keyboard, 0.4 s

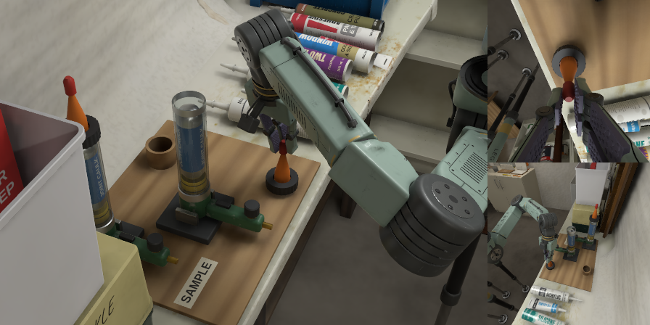R 73 762 904, 17 96 21, -77 0 64, 13. Base. Camera 877, 0 67 74, 100 0 0

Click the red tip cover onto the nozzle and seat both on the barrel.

> r3 x13
